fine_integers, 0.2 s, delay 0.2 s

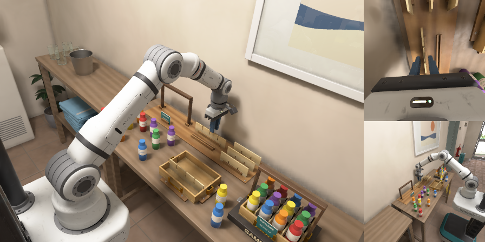R 712 24 75, 0 0 -100, -100 -1 0, 20. Base. Camera -86 -542 793, 58 57 -58, 73 -69 6
71215,2365,7539,-22362,22048,-25,2028,0,0,0

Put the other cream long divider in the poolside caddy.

71302,2300,6847,-22331,22027,-58,2028,4,-4,3
